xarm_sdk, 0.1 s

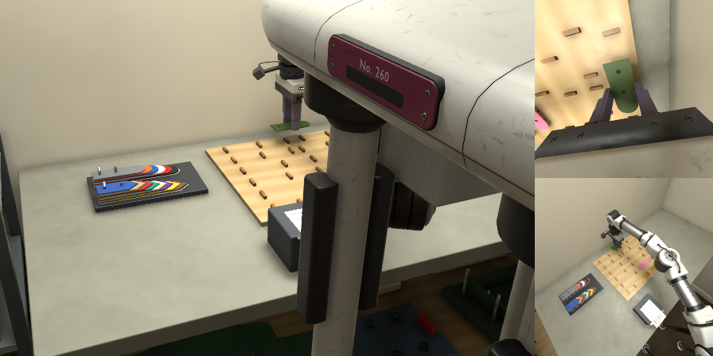R 922 -173 65, -1 0 -100, 100 -2 -1, 39. Base. Camera -343 438 620, 82 -35 -45, -39 -92 1
arm.set_servo_cartesian([922.1, -173.4, 64.8, -179.6, 0.2, 89.1])
arm.set_gripper_position(301)
base.move(0.0, 0.0, 0.0)

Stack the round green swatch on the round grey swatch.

arm.set_servo_cartesian([916.6, -131.3, 75.8, -179.5, 0.1, 89.1])
arm.set_gripper_position(232)
